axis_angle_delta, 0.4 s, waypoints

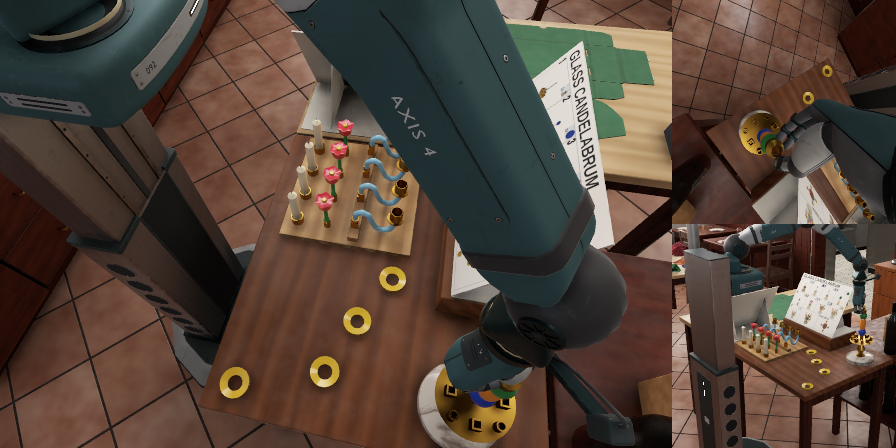R 633 -254 294, 58 16 -80, -77 -21 -60, 18, tips 6 32 122, 21 66 125, 4 63 125. Base. Camera 476 -380 799, -15 50 -86, 98 21 -5

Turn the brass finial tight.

position: 0.3 -0.2 -0.1; rotation: -0.38 -0.53 0.76 0.2; gripper: 4.5; thumb: 0.9 -1.5 0.2; index: 0.0 1.0 0.1; middle: 0.0 1.5 0.0
base: 0.0 0.0 0.0
